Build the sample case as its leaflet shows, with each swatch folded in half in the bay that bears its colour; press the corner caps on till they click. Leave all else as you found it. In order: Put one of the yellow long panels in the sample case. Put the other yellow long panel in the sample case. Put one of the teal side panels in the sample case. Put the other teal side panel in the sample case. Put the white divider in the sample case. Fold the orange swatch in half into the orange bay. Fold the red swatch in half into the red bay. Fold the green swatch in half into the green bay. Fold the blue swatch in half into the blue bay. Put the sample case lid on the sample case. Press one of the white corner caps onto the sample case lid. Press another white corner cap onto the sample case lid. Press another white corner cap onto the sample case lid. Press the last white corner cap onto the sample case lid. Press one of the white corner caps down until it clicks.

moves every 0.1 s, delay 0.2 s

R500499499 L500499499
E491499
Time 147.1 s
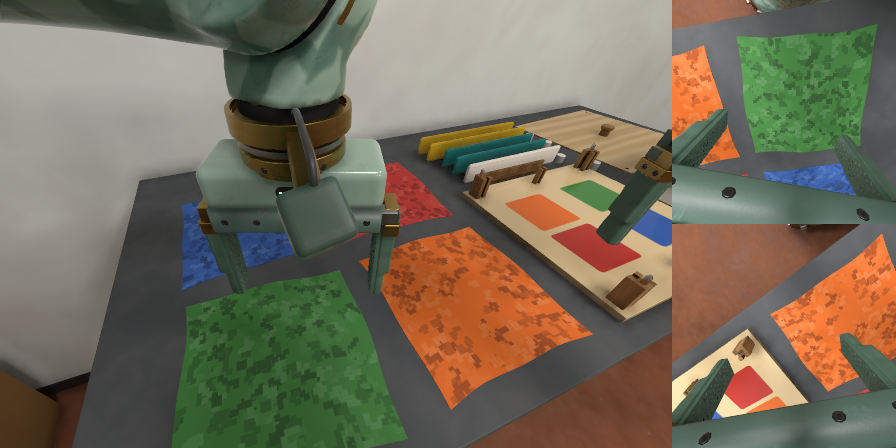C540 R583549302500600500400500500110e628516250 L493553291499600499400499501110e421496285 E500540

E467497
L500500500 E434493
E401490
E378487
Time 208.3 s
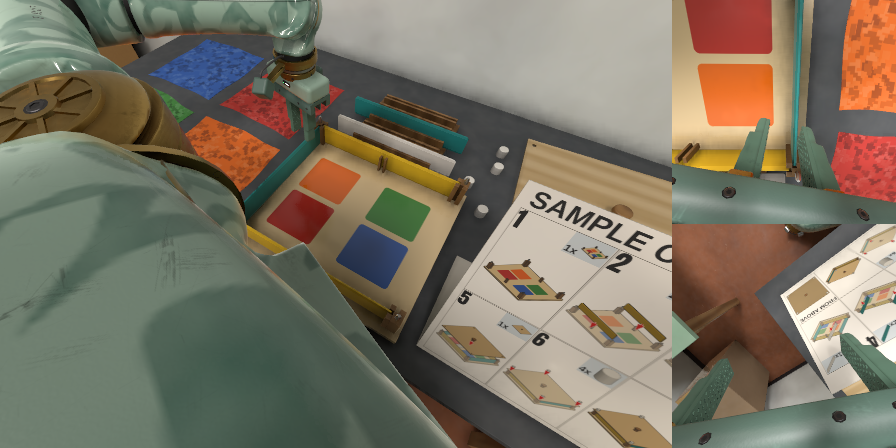C558 R623544217500600500442500582110e598506151 L485599367498600499433499574030e416536344 E555558

L524500516500518499500
L524500516500518500500e525496514
L524500516500518500500e526494513
L524499517501518499500
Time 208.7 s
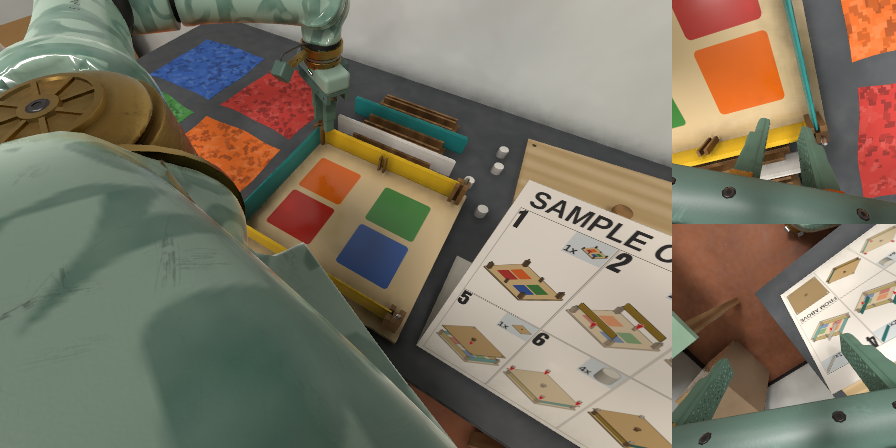C558 R623544217500600500442500582110e598506151 L495600374498600499455500589030e427535350 E555558

L524500516501518499500
L524500516500518499500
L524500516500518500500
L523499516501518500500
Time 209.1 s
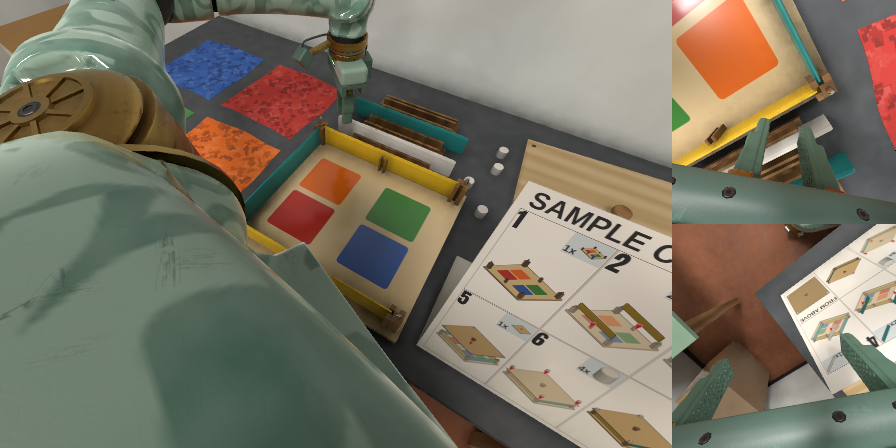C558 R623545217500600500442500582110e598506151 L506600381498600499481500598030e438534355 E555558

L523499516501518499500
L524500517500518499500
L524500517500518500500
L524500516501518500500
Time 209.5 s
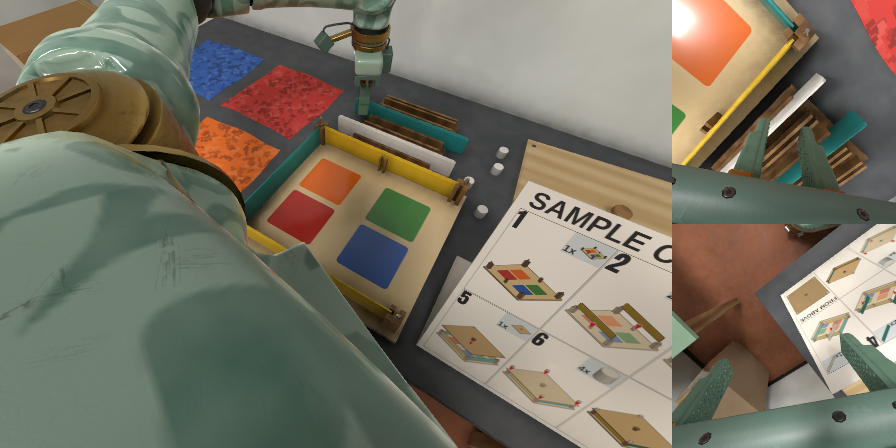C558 R623545217500600500442500582110e598506151 L516600388499600499508501600030e450534358 E555558

L524500516501518499500
L524499516500518499500
L523500516500518499500
L520502514501516500500
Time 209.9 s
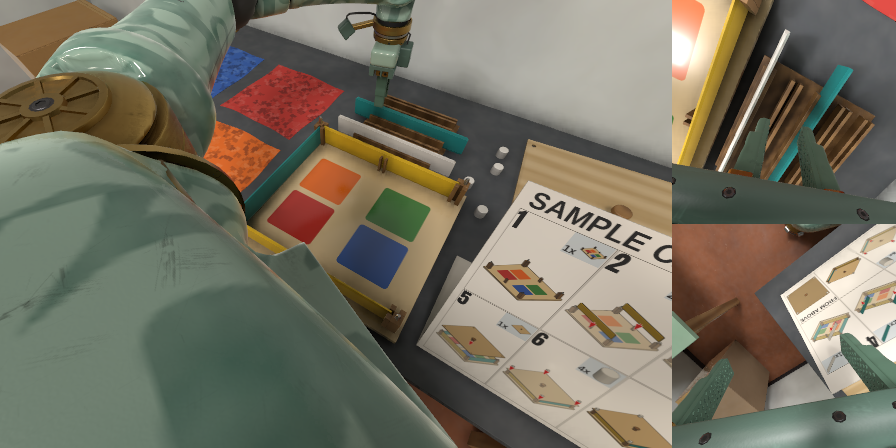C558 R623545217500600500442500582110e598506151 L527601396499600499534501594030e463535360 E555558

L516505511501513500500
L509511507501508500500e517504497
L503514503
L500509501
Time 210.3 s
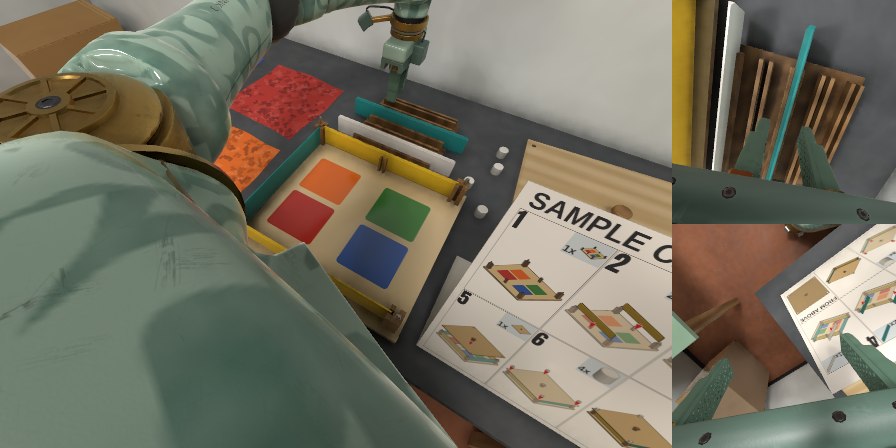C558 R623545217500600500442500582110e598506151 L535602401499600499554501584030e477538358 E555558

hold
hold
L500504499
L499509499
L499513500
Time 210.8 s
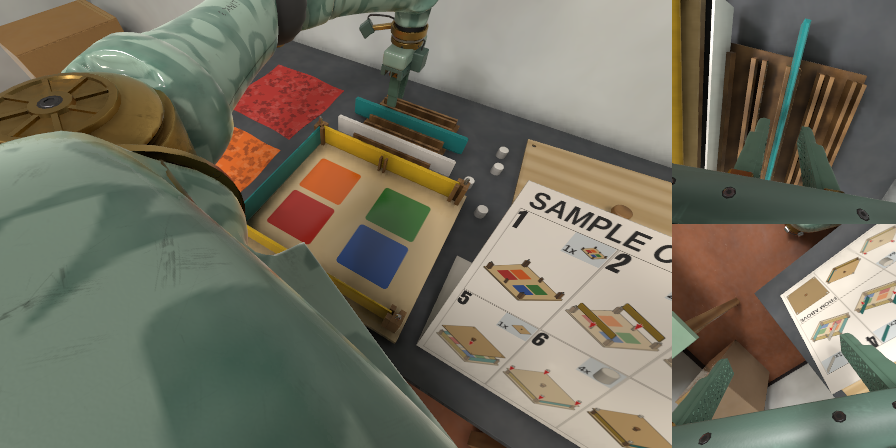C558 R623545217500600500442500582110e598506151 L535606401499600500555501584030e479539358 E555558

L499516500
L500517499
L500515499
L500512500
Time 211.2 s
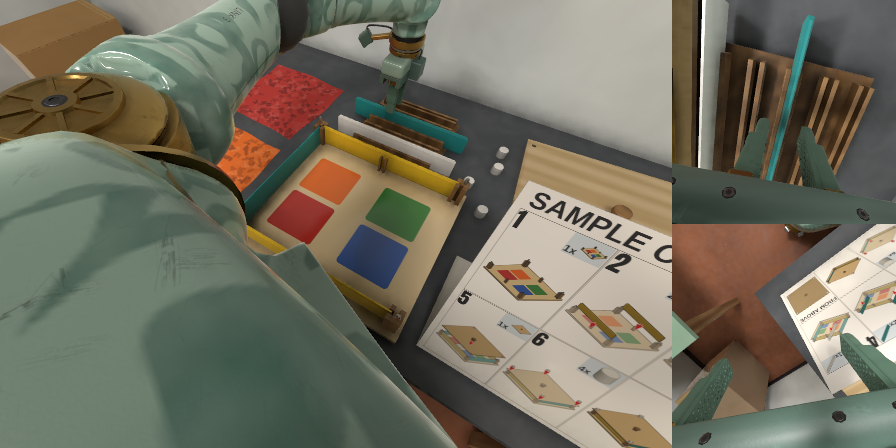C558 R623545217500600500442500582110e598506151 L535611401499600500555501584030e480542357 E555558

L499508500
L500504500
hold
hold
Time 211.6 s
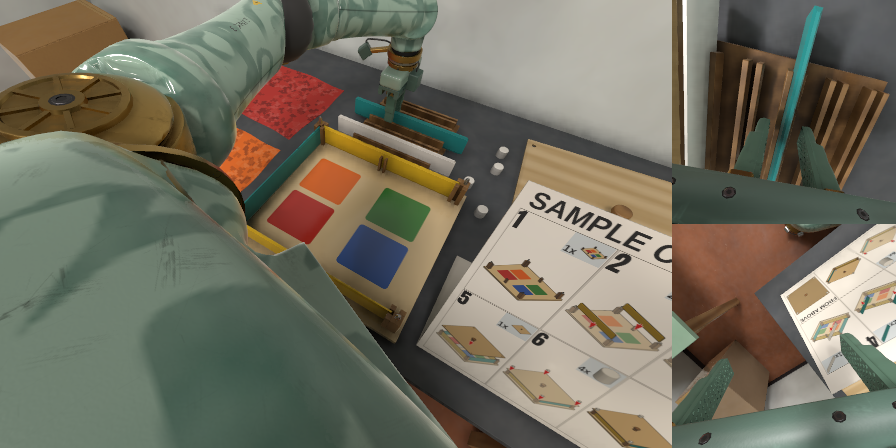C558 R623545217500600500442500582110e598506151 L535617401499600500555501584030e481544357 E555558

hold
L499499499500500500470
hold
L499500500
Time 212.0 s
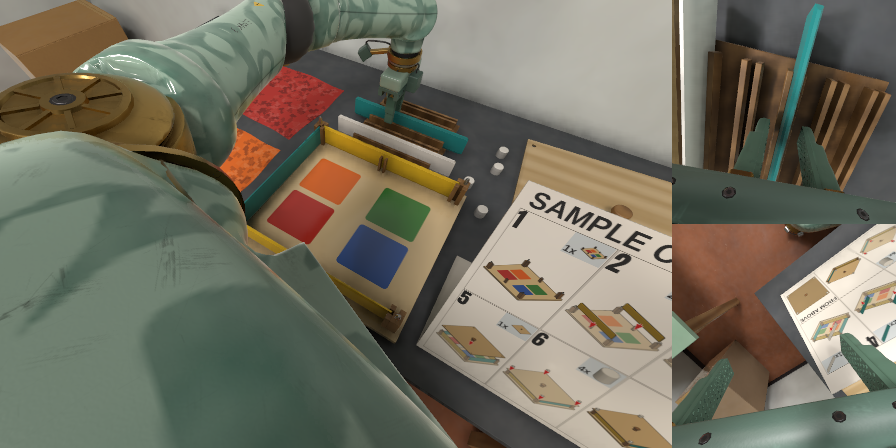C558 R623545217500600500442500582110e598506151 L535617401499600500555501584029e481545357 E555558

hold
hold
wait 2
L500492500
L500483500
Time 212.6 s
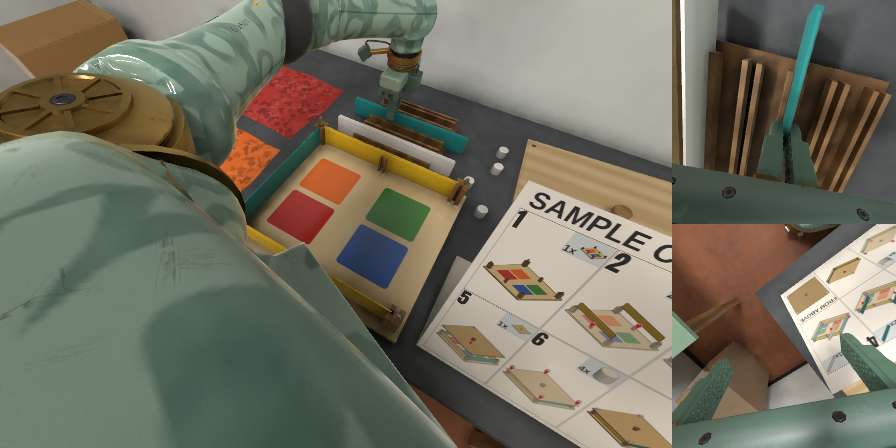C558 R623545217500600500442500582110e598506151 L535617401499600500555501584005e481545357 E555558

L500472499
L499465499
L499461499
L500461498e495480501
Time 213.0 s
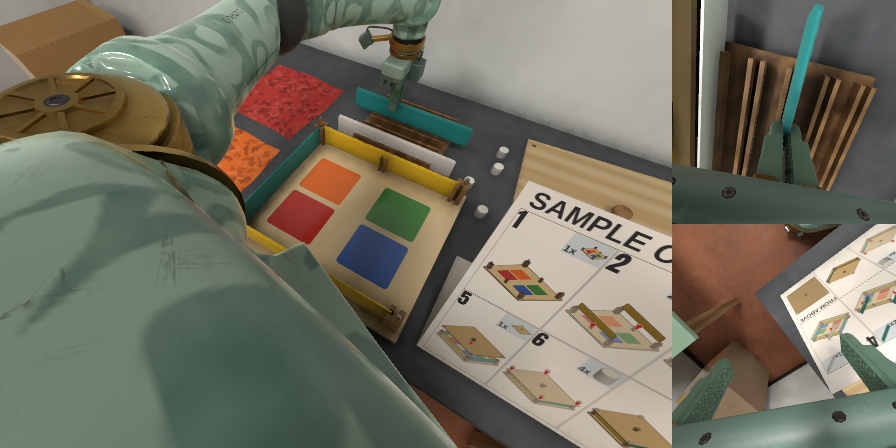C558 R623545217500600500442500582110e598506151 L535609401499600500555501584005e479542357 E555558

L500468491499505499500e491482502
L500478483499511500500
L501488476500515500500
L502495472500517500500
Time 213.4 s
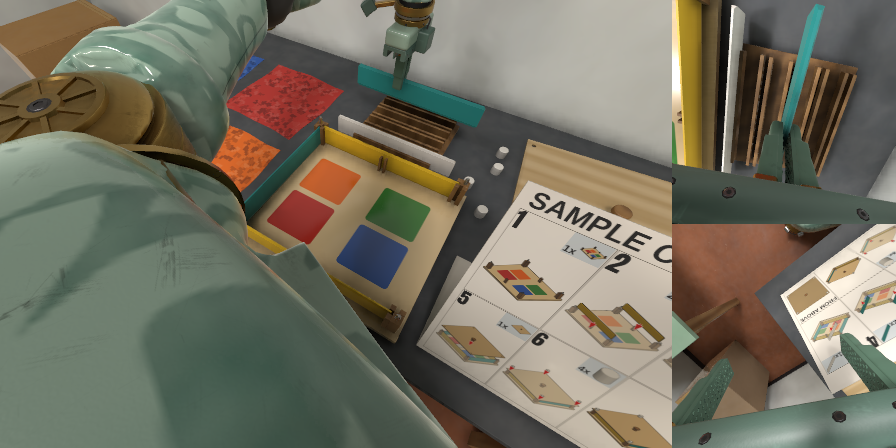C558 R623545217500600500442500582110e598506151 L535594399500600500559500581005e476534358 E555558

L502498471499518500500
L502499470499519500500
L502499470499519499500
L501499470500518499500
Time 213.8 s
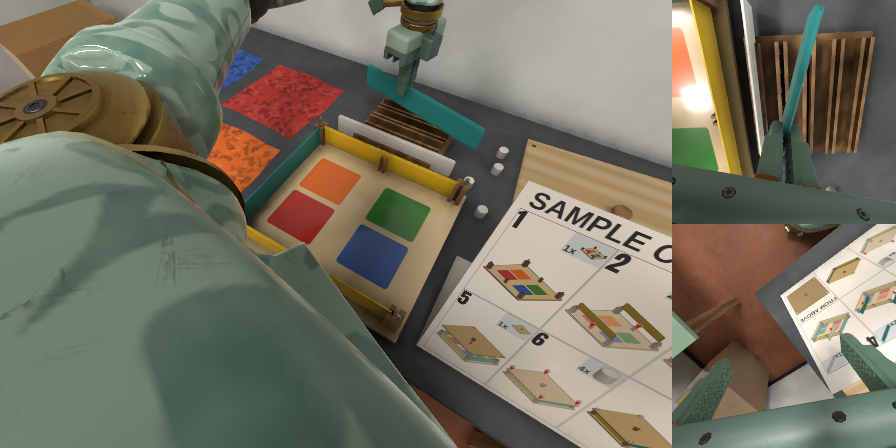C558 R623545217500600500442500582110e598506151 L536592387499600500577501563005e470533359 E555558

L501499470500518500500
L502499470499519500500
L502499470499519500500
L501499471500518500500
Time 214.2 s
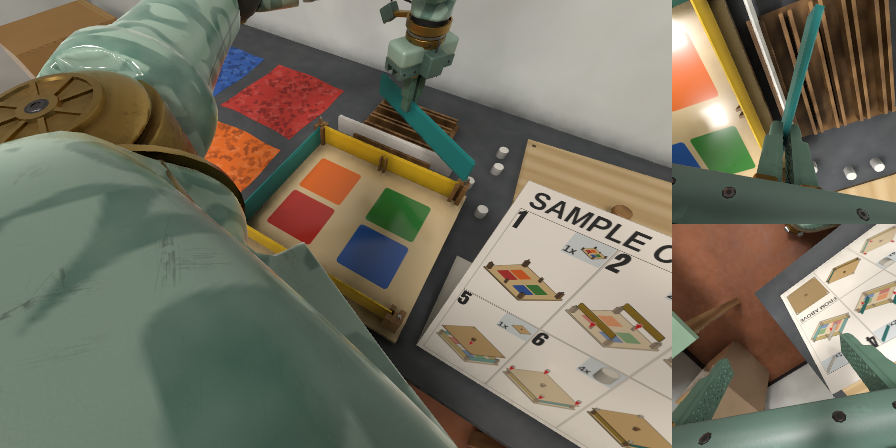C558 R623545217500600500442500582110e598506151 L537592374500600500592500539005e466533359 E555558

L501499471500518500500
L502499470499518500500
L502499470499519500500
L502498470500519500500
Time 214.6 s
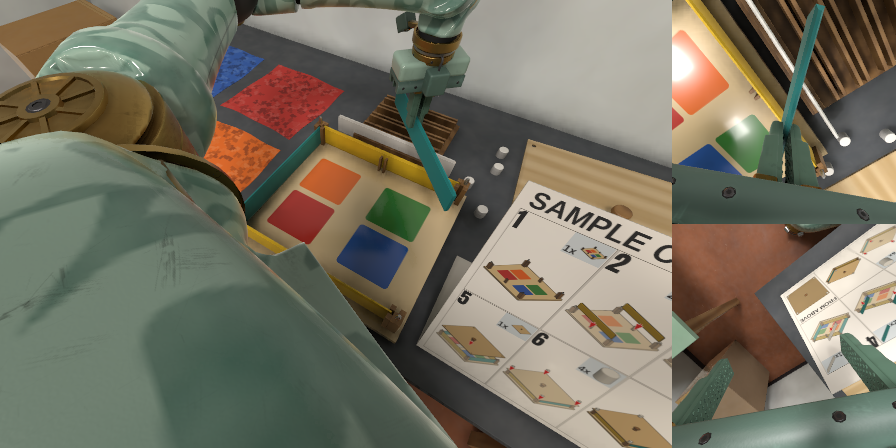C558 R623545217500600500442500582110e598506151 L537592362500600500599500513005e465533359 E555558

L502498470500518500500
L502499470499518500500e505497500
L502499470499518500500
L504499470500518500500
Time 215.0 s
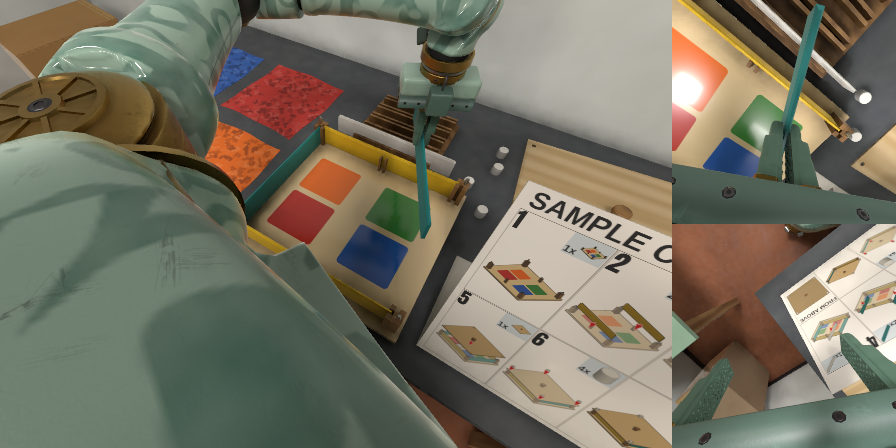C558 R623545217500600500442500582110e598506151 L538591349500600500599500485005e466534359 E555558

L509499468500516500500
L513500465499513500500
L516500463499511500500
L517501464500510499500
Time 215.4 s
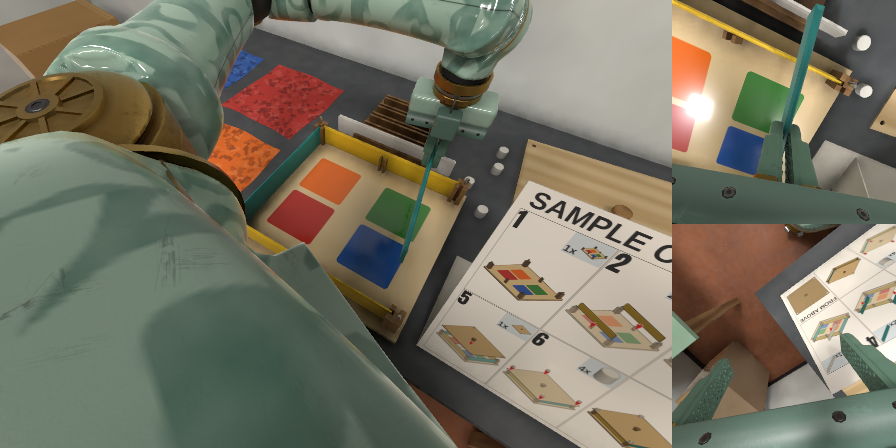C558 R623545217500600500442500582110e598506151 L541591335500600499592500461005e471533359 E555558

L515504469500509499500
L512508476499507500500
L507512487499504500500
L502513495
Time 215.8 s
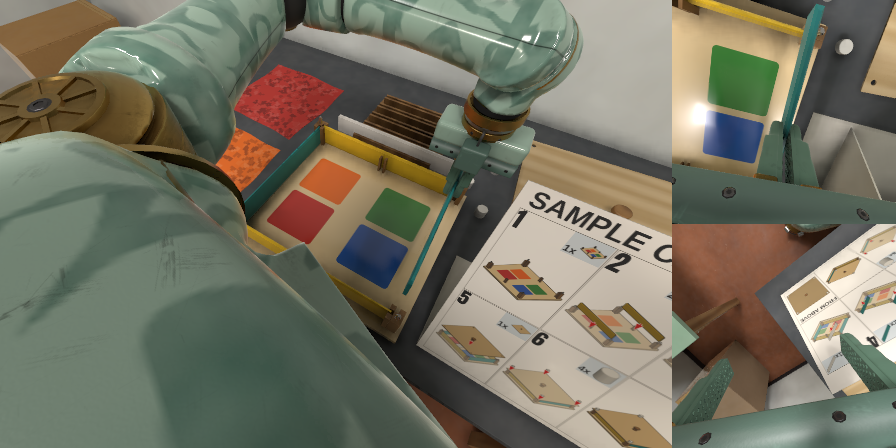C558 R623545217500600500442500582110e598506151 L547593321500600499585500448005e483533357 E555558

L500508499
L499502500
hold
hold
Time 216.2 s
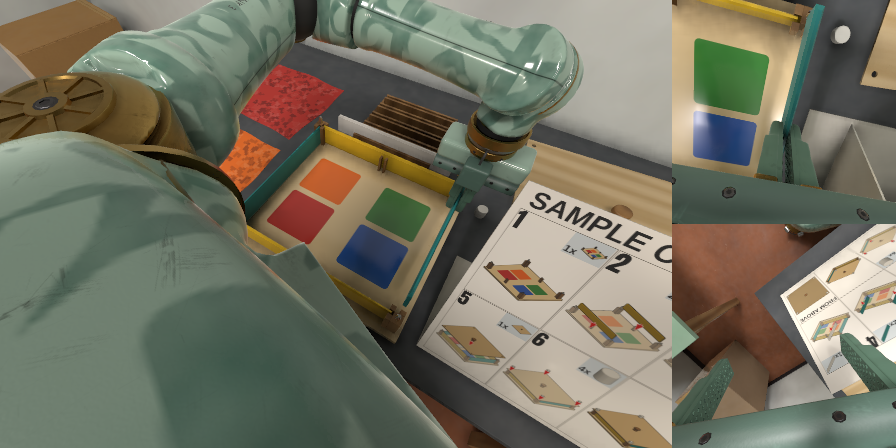C558 R623545217500600500442500582110e598506151 L549597319500600498584499446005e486537356 E555558

L499502500
L499504499
L498506499501500501500
L498508499
L498510499500501501500
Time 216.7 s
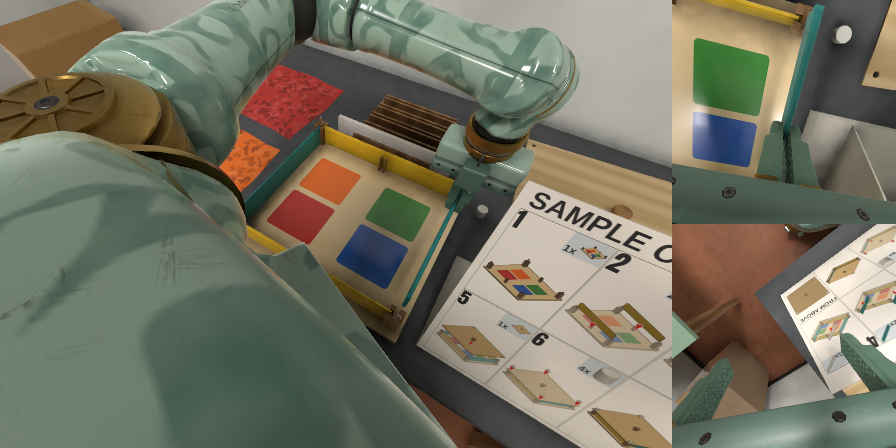C558 R623545217500600500442500582110e598506151 L548598319500600499584499446005e486537356 E555558

L499510499
L499509499
L499508499
L500506500
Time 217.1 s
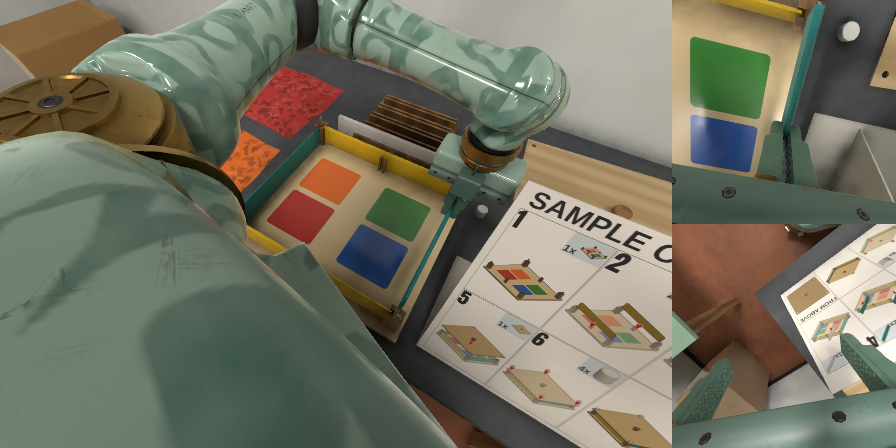C558 R623545217500600500442500582110e598506151 L548602318499600499584501445005e486539356 E555558

L500504500
L500502500
hold
hold
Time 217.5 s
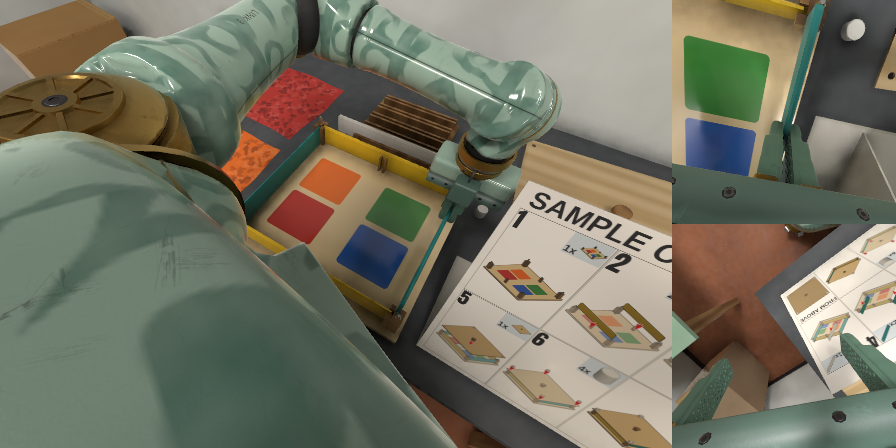C558 R623545217500600500442500582110e598506151 L548605318499600499584501445005e486541356 E555558

hold
L499501500
L499503500
L500506499
L500508499
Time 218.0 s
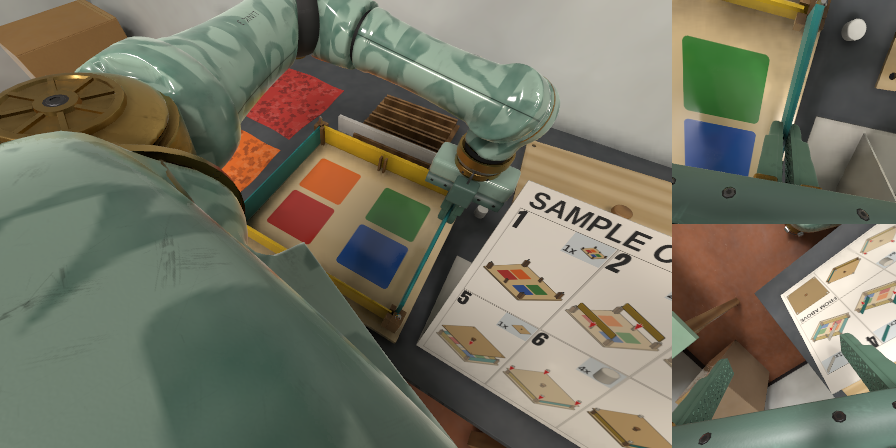C558 R623545217500600500442500582110e598506151 L548606318499600499584501445005e486542356 E555558

L499509499
L499509500
L500509499
L500509499
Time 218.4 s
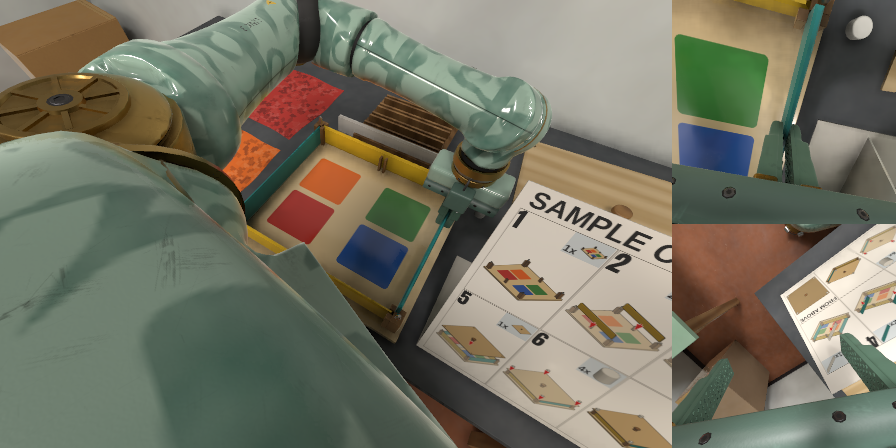C558 R623545217500600500442500582110e598506151 L548610318499600499584501445005e486544355 E555558

L499509499
L499509499500500501500
L499509499
L500508499
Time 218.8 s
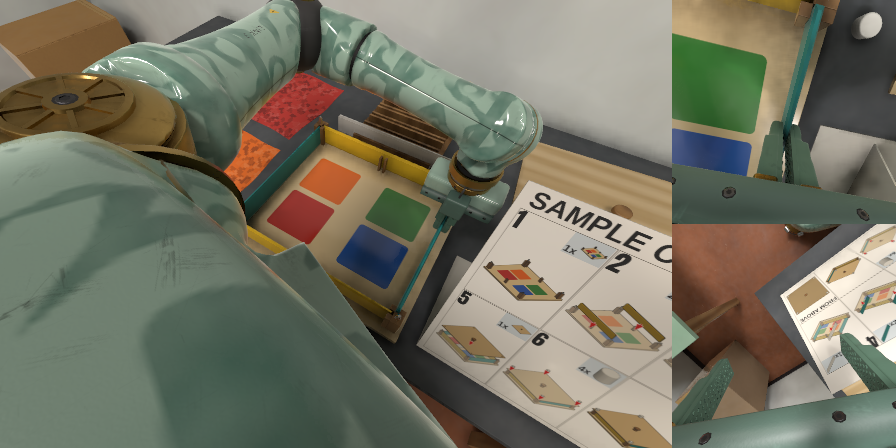C558 R623545217500600500442500582110e598506151 L548614318499600499584501445005e486546355 E555558

L500505499
L499504499
L499505499
hold
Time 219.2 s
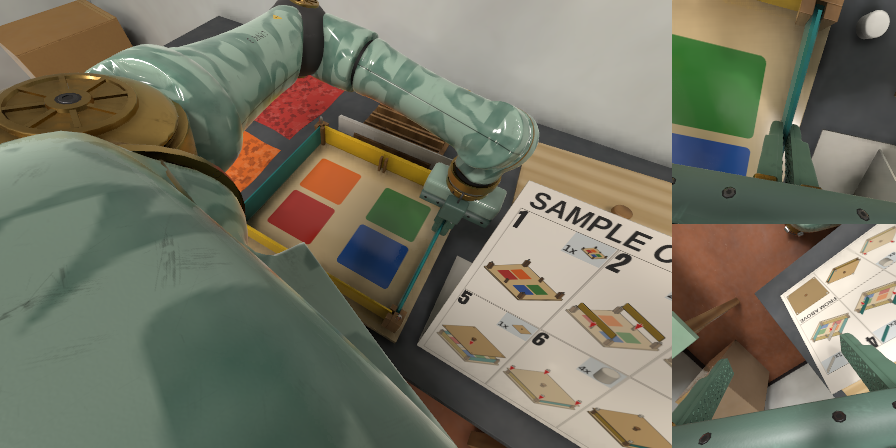C558 R623545217500600500442500582110e598506151 L548616318498600500584501445005e487548355 E555558

hold
L499505499500500500525
hold
hold
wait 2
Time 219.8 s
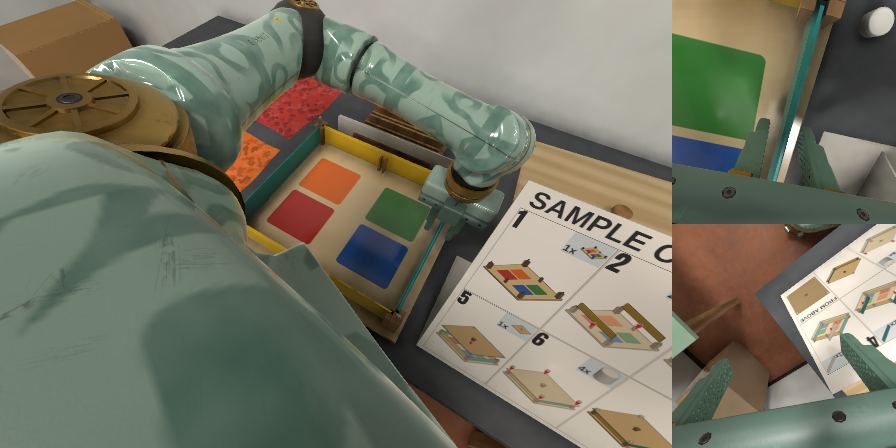C558 R623545217500600500442500582110e598506151 L548617318498600500584502445030e487548354 E555558

L500499500
hold
hold
hold
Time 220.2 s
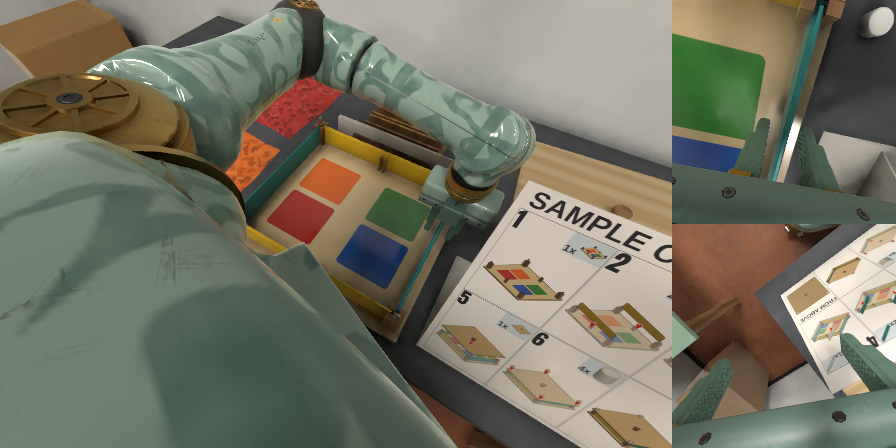C558 R623545217500600500442500582110e598506151 L548617318498600500584501445030e487548354 E555558

L499490500
L499480500
L500468501
L499462502499499500500
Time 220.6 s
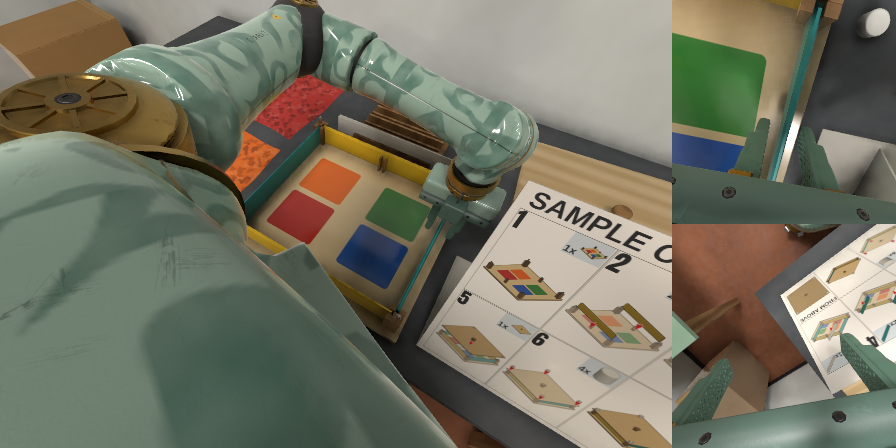C558 R623545217500600500442500582110e598506151 L548614318498600500584501445030e487548355 E555558

L498469508499494500500
L497482514500488501500
L496492519500484501500
L496497521500482500500
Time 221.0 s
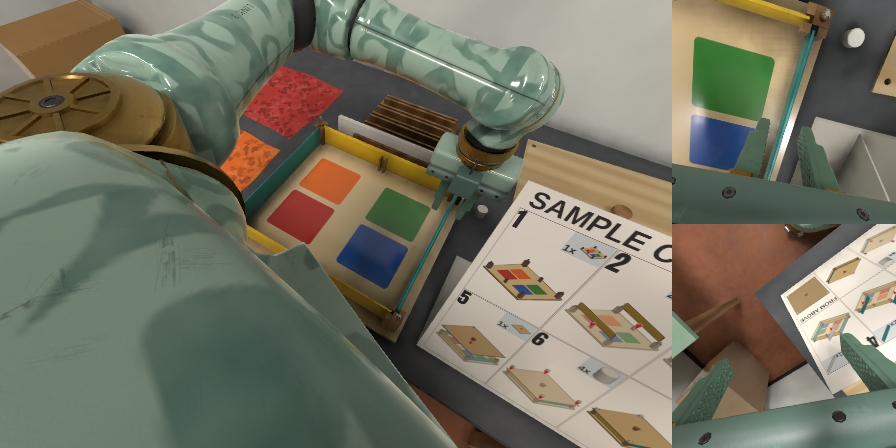C558 R623545217500600500442500582110e598506151 L547601321499600499587501450030e485540356 E555558

L496499522500482500500
L496500522501482500500
L496500522501482500500
L495500522500482500500
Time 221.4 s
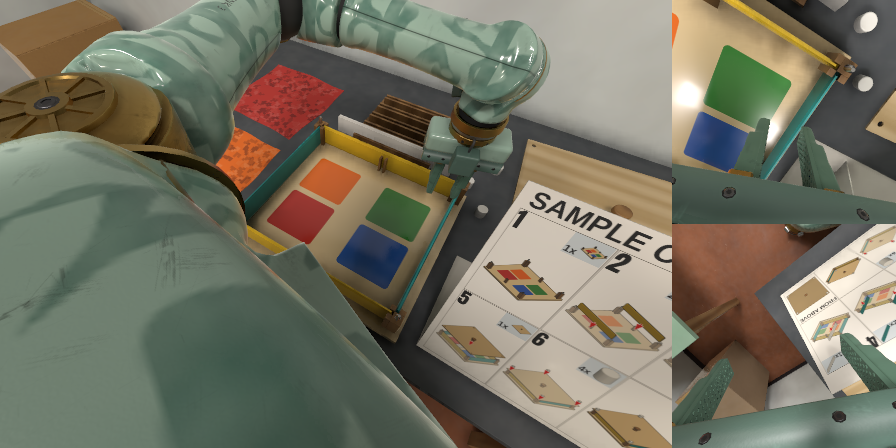C558 R623545217500600500442500582110e598506151 L546600330498600499597502475030e480537358 E555558

L495500522500482500500
L495500522500482500500
L496499522500482500500
L496499522501482500500
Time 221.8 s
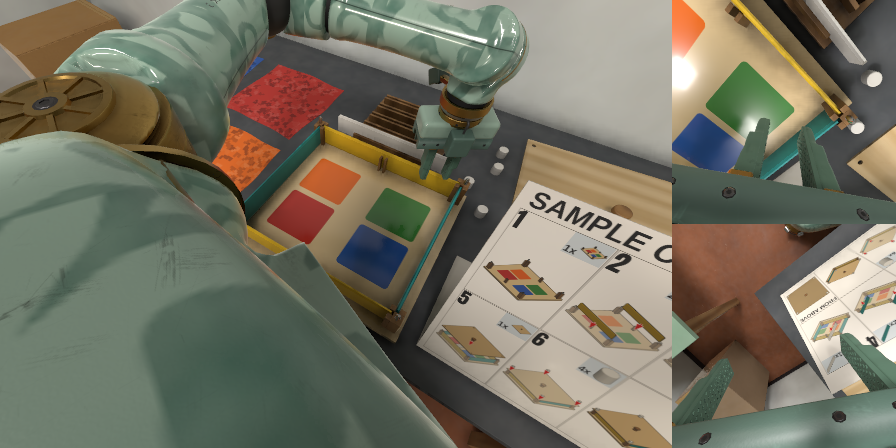C558 R623545217500600500442500582110e598506151 L544600339498600499600502502030e476537358 E555558

L496500522501482500500
L495500522500482500500
L495499522500482500500
L496499522501482500500
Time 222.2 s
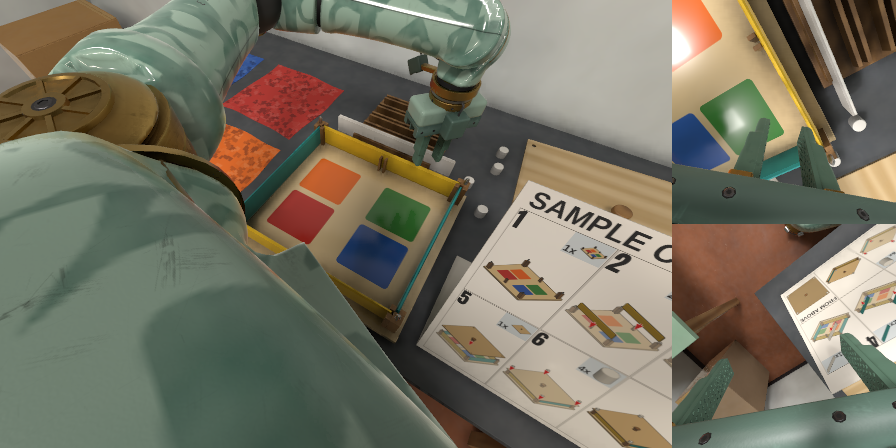C558 R623545217500600500442500582110e598506151 L543600349498600499596502528030e472536359 E555558

L496499522501482500500
L496500522500482500500
L496500522500482499500
L495500522500482500500e497496500
